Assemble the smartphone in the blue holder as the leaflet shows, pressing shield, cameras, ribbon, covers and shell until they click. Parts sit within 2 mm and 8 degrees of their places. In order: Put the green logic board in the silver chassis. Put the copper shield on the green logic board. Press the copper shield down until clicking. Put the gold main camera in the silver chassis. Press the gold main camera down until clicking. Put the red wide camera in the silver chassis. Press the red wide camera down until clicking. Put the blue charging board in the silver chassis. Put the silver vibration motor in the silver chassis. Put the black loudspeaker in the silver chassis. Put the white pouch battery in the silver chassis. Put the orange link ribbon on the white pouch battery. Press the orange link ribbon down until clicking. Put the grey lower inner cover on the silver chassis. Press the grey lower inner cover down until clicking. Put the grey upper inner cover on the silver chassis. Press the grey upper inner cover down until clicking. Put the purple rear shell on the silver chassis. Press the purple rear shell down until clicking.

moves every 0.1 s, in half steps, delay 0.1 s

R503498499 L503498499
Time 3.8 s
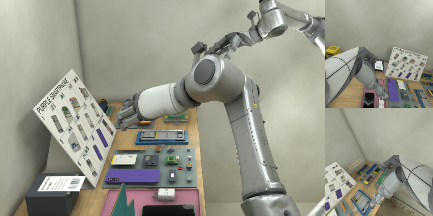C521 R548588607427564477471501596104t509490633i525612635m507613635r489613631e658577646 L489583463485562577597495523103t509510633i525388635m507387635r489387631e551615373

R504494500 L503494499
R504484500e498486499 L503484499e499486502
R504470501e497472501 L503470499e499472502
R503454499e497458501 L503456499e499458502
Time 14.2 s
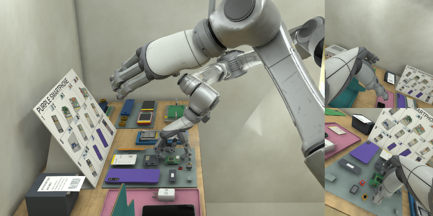C521 R503658541497599488400498505032t514518623i517584625m507547581r489544571e566602626 L491552432467562571589495546103t509510633i525388635m507387635r489387631e572583360

Rt501505499i500495499
hold
hold
Ri500498500
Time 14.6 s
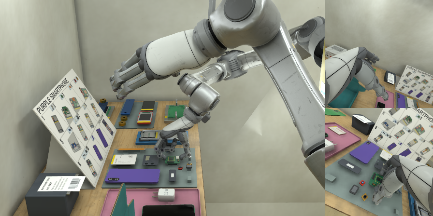C521 R503658541497599488400498504025t515522622i517579624m507547581r489544571e566602626 L491552431467562571589495546103t509510633i525388635m507387635r489387631e573583360

hold
Rt499497500i500498499
Rt499500500i501495499m500500498r500500499
Rt500504499i501494498m500500496r500500497
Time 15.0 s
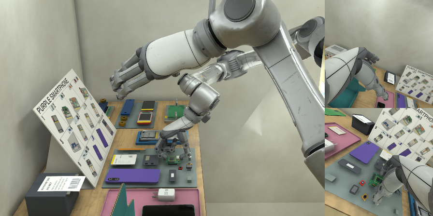C521 R503658541497599488400498504025t515521622i517577624m507547580r489544571e566602626 L491552431467562571589495546103t509510633i525388635m507387635r489387631e573583360

R502496501t500505499i501494499r500500497
R502490501m500500497r500500497
R500484500t500505499m500500497r500500497
R502480501t500505499m500500497r500500497
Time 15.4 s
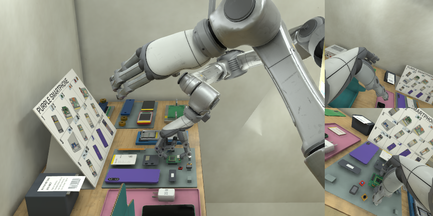C521 R503656541497599488400498504025t515521622i517576624m507547575r489544567e566602626 L491552432467562571589495546103t509510633i525388635m507387635r489387631e572583360

R503478499t500505499m500500497r500500497
R502478501t500505499m500500497r500501497
R502484501
Rt500505499m500501497
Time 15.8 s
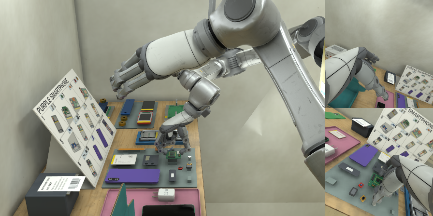C521 R503652541497599488400498505025t515521622i517576624m507547572r489545563e565599627 L491552431467562571589495546103t509510633i525388635m507387635r489387631e572583360

Rt500505499r500501499
hold
R501498503
R497490507
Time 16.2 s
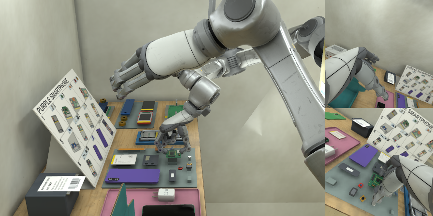C521 R503652541497599488400498504025t515521622i517576624m507548569r489546562e565599627 L491552432467562571589495546103t509510633i525388635m507387635r489387631e573583360

R494480517
R483474539
R475474561
R468480580
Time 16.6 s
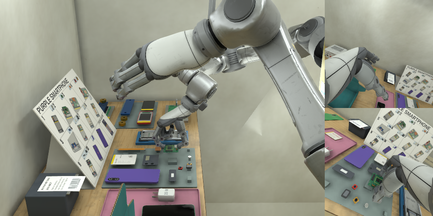C521 R500648546497599488400498504025t515521622i517576624m507548569r489546562e566596629 L491552431467562571589495546103t509510633i525388635m507387635r489387631e572583360

R463486589
R459492592
R461496592499502502500e534478528
R462502590
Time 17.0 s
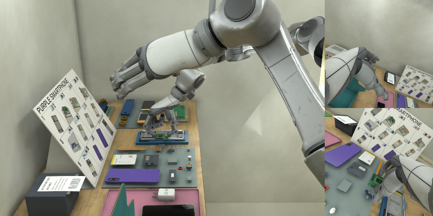C521 R492646564497599488400498504025t515521622i517576624m507548569r489546562e573587637 L491552432467562571589495546103t509510633i525388635m507387635r489387631e573583360

R462506590499500502500
R463512587
R466518579
R474522565
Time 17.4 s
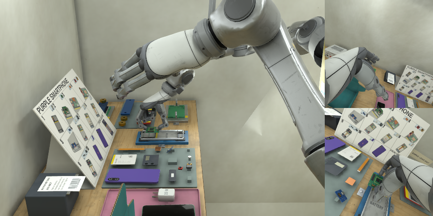C521 R484648583497599487400497505025t515521622i517576624m507548569r489546562e579584642 L491552432467562571589495546103t509510633i525388635m507387635r489387631e573583360

R481524546
R491520524
R498516510
hold
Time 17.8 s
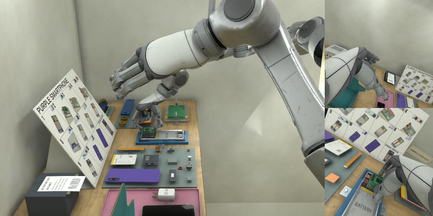C521 R481653592497599487400497505025t515521622i517576624m507548569r489546562e580584642 L491552432467562571589495546103t509510633i525388635m507387635r489387631e573583360

R503500499499500502500
hold
hold
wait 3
R503504499
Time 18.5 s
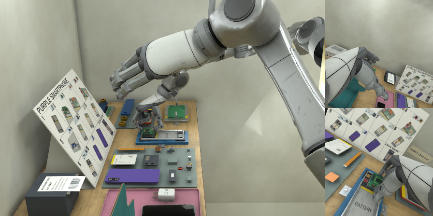C521 R481654592496599487400497505025t515521622i517576624m507548569r489546562e581585642 L491552432467562571589495546103t509510633i525388635m507387635r489387631e573583360

R503510499
R503510499
R502506501
hold
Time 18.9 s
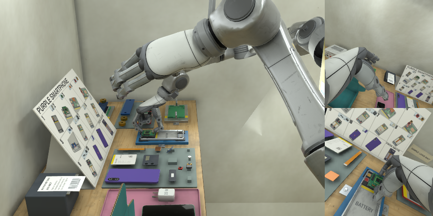C521 R481655592496599487400497505025t515521622i517576624m507548569r489546562e580586642 L491552432467562571589495546103t509510633i525388635m507387635r489387631e573583360

hold
hold
Rt500504499i500495498m500500501r500500501
Rt500502500i500500499m500499505r500499504
Rt500499500i500504500m500498508r500499506
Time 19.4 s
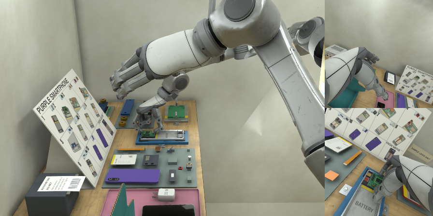C521 R481656592496599487400497505025t515521622i517576624m507548570r489546562e580586642 L491552432467562571589495546103t509510633i525388635m507387635r489387631e573583360

Ri499506500m500499508r500499506
Rt500498500m500500506r500499505
hold
R501496498
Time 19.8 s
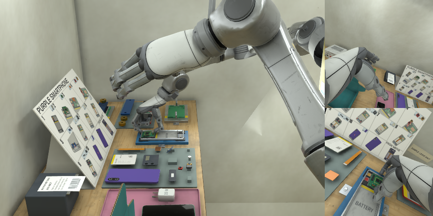C521 R481656592496599487400497505028t515520622i516581624m507547579r489544569e580586642 L491552432467562571589495546103t509510633i525388635m507387635r489387631e573583360

R501494498r500500501
R503486499
R502474501
R502470501
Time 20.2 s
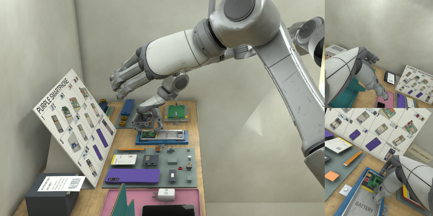C521 R481655592496599487400497505029t515519622i516582624m507547580r489544571e580586642 L491552432467562571589495546103t509510633i525388635m507387635r489387631e573583360

R503476499
R503488499
hold
hold
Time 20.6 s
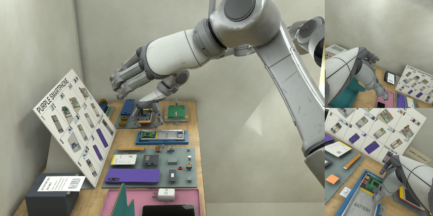C521 R481650592496599487400496505029t515519622i516582624m507547580r489544571e581583643 L491552432467562571589495546103t509510633i525388635m507387635r489387631e573583360

R503498499
hold
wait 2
R508492490504500512500t500503500i500496500
R515486476506500524500t501506500i501493500
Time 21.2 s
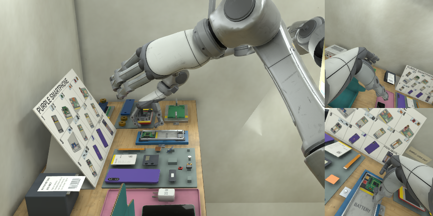C521 R481650592495599487400496505029t515519622i516582624m507547580r489544571e581583643 L491552432467562571589495546103t509510633i525388635m507387635r489387631e573583360

R528486448506500530500t501509500i501490500
R535488428505500532500t502510500i501495500
R537492413502500522500t501504500i501495500
R535498413497500507500t501504500i501496500
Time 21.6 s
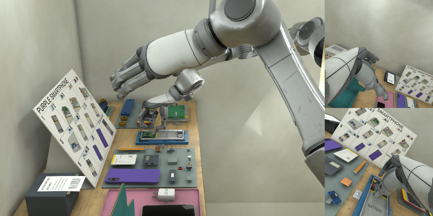C521 R485648580475596491403475504014t516529622i518573624m507547580r489544571e585587644 L491552432467562571589495546103t509510633i525388635m507387635r489387631e573583360

R526506424496500488500t500502499i500497499m500500499r500500499
R517512442497500473500t500505499i500495498m500500497r500500497
R509512465497500467500t500499500i499500500m500501500r500499500
R504508482499500470500t500502500i500498500m500501500r500500501
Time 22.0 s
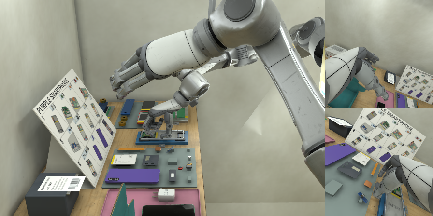C521 R490650566485598489401485505008t517533622i518568622m507547578r489544569e579593639 L491552432467562571589495546103t509510633i525388635m507387635r489387631e572583360

R502504494499498480500t500500501i500501501m500500502
hold
hold
hold
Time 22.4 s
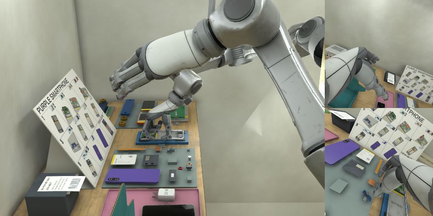C521 R491651564496599488400497504009t517533622i518569624m507547580r489544571e574592637 L491552432467562571589495546103t509510633i525388635m507387635r489387631e573583360

hold
hold
R502506494
R502516488
R502524488500502500500
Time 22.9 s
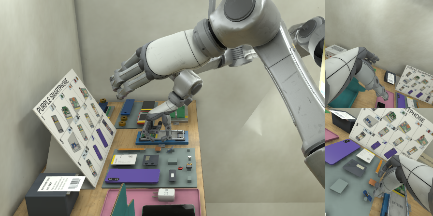C521 R491652564496599488400497504009t517533623i518569624m507547580r489544571e574592636 L491552432467562571589495546103t509510633i525388635m507387635r489387631e573583360

R503526493e499528487
R502520494
R503512497
R502504501
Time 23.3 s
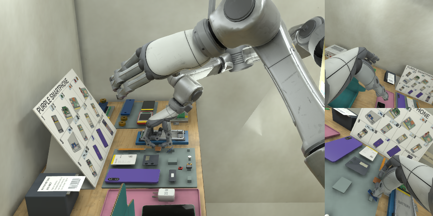C521 R491657562496599488400497505009t517533623i518569624m507547580r489544571e574597634 L491552432467562571589495546103t509510633i525388635m507387635r489387631e573583360

R502500501
hold
Rt501502500i500499500
Rt501506500i500495500
hold
Rt501506500i501495500
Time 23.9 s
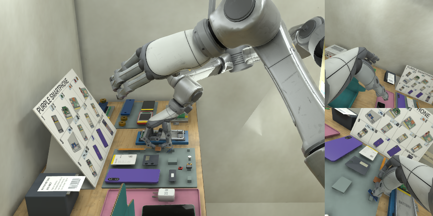C521 R491657562496599488400497505006t517535623i518568624m507547580r489544571e574597634 L491552432467562571589495546103t509510633i525388635m507387635r489387631e573583360

Rt500502499i500498499
Rt501505498i501495498m500500497r500500498
Rr500500497
R502494501m500500496r500500497
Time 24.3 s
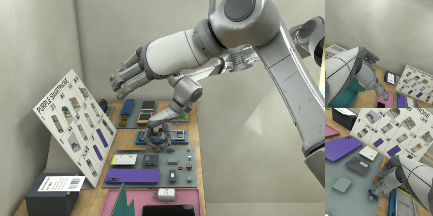C521 R491657562496599488400497505004t517537623i518566624m507547579r489544571e574597634 L491552432467562571589495546103t509510633i525388635m507387635r489387631e573583360

R502490501m500500497r500500497
R503484499m500500497r500500497
R503482499m500500497r500500497
R502478501
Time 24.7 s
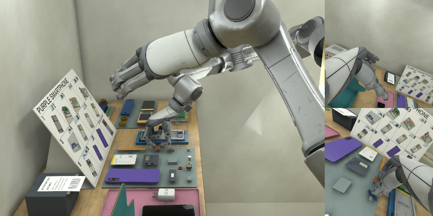C521 R491656562496599488400497505004t517537623i519566624m507547575r489544566e574596634 L491552432467562571589495546103t509510633i525388635m507387635r489387631e573583360

R502476501m500501498r500501498
R502484501
hold
R502498501
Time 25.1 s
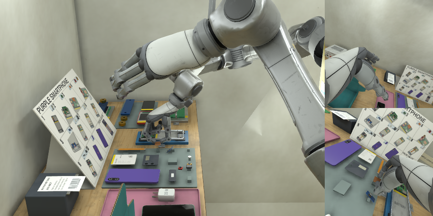C521 R491652562496599488400497505004t517537623i519566624m507548572r489545564e573594635 L491552432467562571589495546103t509510633i525388635m507387635r489387631e573583360

hold
R501496503
R498488510
R493480525
R483480558502502501500
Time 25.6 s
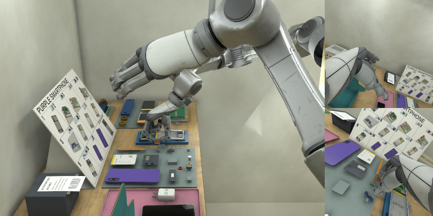C521 R490650563496599488400497505004t517537623i519566624m507548572r489545563e574593635 L491552432467562571589495546103t509510633i525388635m507387635r489387631e573583360

R472486586502504501500
R468498603501504498500
R468510603501504498500
R474520586
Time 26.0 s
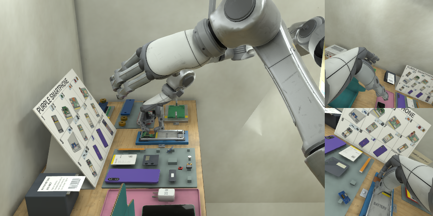C521 R485649581497599489400498507004t517537623i519566624m507548572r489545563e578587640 L491552432467562571589495546103t509510633i525388635m507387635r489387631e573583360

R481526563502502501500
R489524536502502501500
R497520514
hold
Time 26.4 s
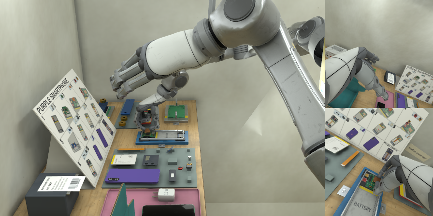C521 R481654593497599490400498508004t517537623i519566624m507548572r489545563e580586641 L491552432467562571589495546103t509510633i525388635m507387635r489387631e573583360

R503502499
hold
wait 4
R502502501
R502504501498500499500
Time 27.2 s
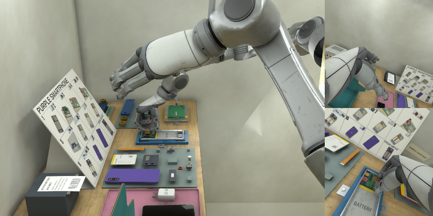C521 R481655593497599490400498509004t517537623i519566624m507548572r489545563e580587641 L491552432467562571589495546103t509510633i525388635m507387635r489387631e573583360

R502506501
R503504499
hold
hold
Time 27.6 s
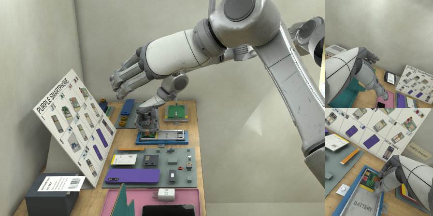C521 R481657593497599490400498509004t517537623i519566624m507548572r489545563e580588641 L491552432467562571589495546103t509510633i525388635m507387635r489387631e573583360

R502498501
hold
Rt501504499
Rt500501500i500499500
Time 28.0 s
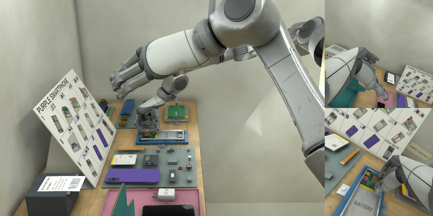C521 R481657593497599490400498509004t517537623i519566624m507548572r489545563e580588641 L491552432467562571589495546103t509510633i525388635m507387635r489387631e573583360

Rt500499500i500501500
hold
Rt500498500i500502500
Rt499496500i499503500m500499503r500499503
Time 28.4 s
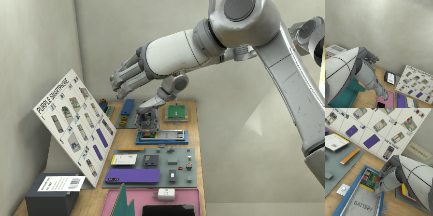C521 R481657593497599490400498509005t517536623i519567624m507548572r489545563e580588641 L491552432467562571589495546103t509510633i525388635m507387635r489387631e573583360

Ri500501499m500499506r500499505
Rt500498499m500500506r500499506
Rm500500504
R503494499r500500502
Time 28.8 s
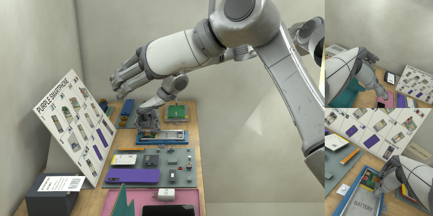C521 R481657593497599490400498509009t517533623i518569624m507547577r489543568e580588641 L491552432467562571589495546103t509510633i525388635m507387635r489387631e573583360

R504490500t500498500i499502500m500500501r500500501
R513484499501500498500t499495500i499505500m500500501r500500501
R523478496502500494500t499492500i499508500
R533476493506500489500t498490500i498510500
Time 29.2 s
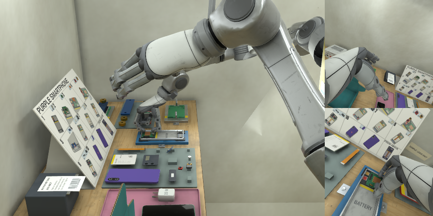C521 R482655593498599490400499509012t516531622i518571623m507547579r489543571e581587642 L491552432467562571589495546103t509510633i525388635m507387635r489387631e573583360

R537480492507500486500t498489502i499511502
R530486494506500489500t498490504i499510504
R518492496503500493500
R509496499i500503502
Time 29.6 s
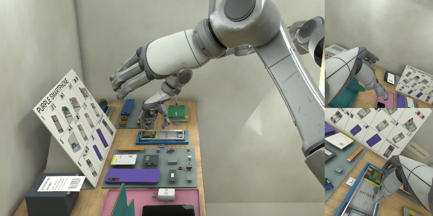C521 R488651592505600494401506509031t514518624i516584626m507547580r489543571e581583643 L491552432467562571589495546103t509510633i525388635m507387635r489387631e573583360

R504498500t500498501
hold
hold
hold
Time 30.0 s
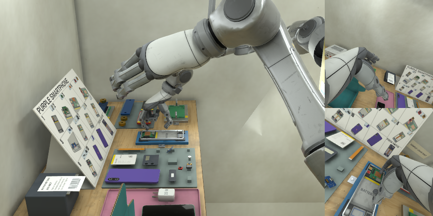C521 R489651592507600494401508509036t513515627i516587628m507547580r489543571e581582643 L491552432467562571589495546103t509510633i525388635m507387635r489387631e573583360

R502508501
R502518501
R503522499
R501520498
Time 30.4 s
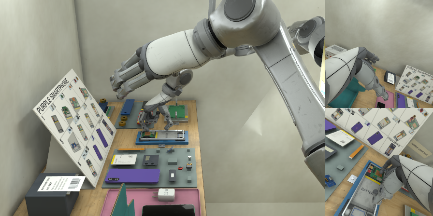C521 R489654592507600494401508509037t513514627i516587628m507547580r489543571e581583643 L491552432467562571589495546103t509510633i525388635m507387635r489387631e573583360

R501520498
R503524499498498499500
R504530500
R506536500i500503503
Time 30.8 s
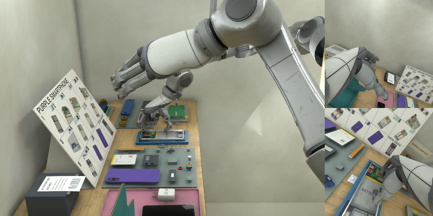C521 R489656592505600493401506508036t513514627i516585626m507547580r489543571e581585642 L491552431467562571589495546103t509510633i525388635m507387635r489387631e573583360

Ri500504504
R509532499i500506505
R509532499501500492500i500507505
Ri500508505
